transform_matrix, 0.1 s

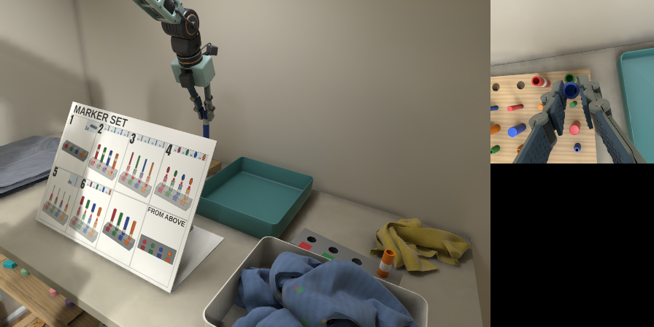R 751 50 205, 44 5 -90, 11 -99 0, 19. Base. Camera -10 -490 494, 80 41 -44, 48 -87 6
matrix: 0.891 0.112 0.440 0.751 0.100 -0.994 0.051 0.050 0.442 -0.001 -0.897 0.205; gripper: 0.019
base: 0.000 0.000 0.000

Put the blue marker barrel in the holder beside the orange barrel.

matrix: 0.898 0.086 0.432 0.737 0.078 -0.996 0.037 -0.001 0.434 0.000 -0.901 0.206; gripper: 0.014
